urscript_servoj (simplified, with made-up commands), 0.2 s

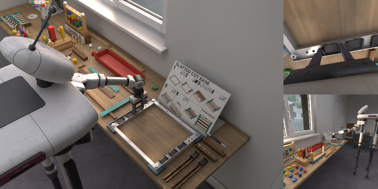R joints -65 85 108 85 94 71 68, 753 221 36, 1 0 -100, -100 -1 -1, 56. Torso joints 658. Base. Camera -52 -725 1310, 48 55 -68, 75 -66 0
servoj([-1.1403, 1.4763, 1.8807, 1.4816, 1.6454, 1.2459, 1.1923])
rq_move(124)
set_torso([0.658])
set_base([0.000, 0.000, 0.0000])

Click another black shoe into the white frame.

servoj([-1.1473, 1.5011, 1.8647, 1.5055, 1.6296, 1.2635, 1.1828])
rq_move(112)
set_base([0.000, 0.000, -0.0001])
